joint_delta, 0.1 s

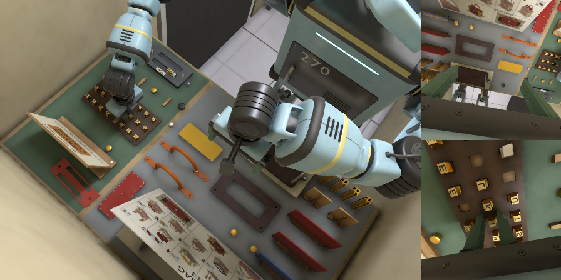R joints 69 64 -79 86 77 -71 115, 444 -448 30, 1 1 -100, -100 2 -1, 22. L joints 117 -2 -81 65 -78 104 -110, 459 -60 398, 0 0 -100, 0 -100 0, 110. Torso joints 506. Base. Camera 729 6 1115, -33 -16 -93, -62 78 9

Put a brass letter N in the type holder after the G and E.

R499501501500501503499500 B500500500
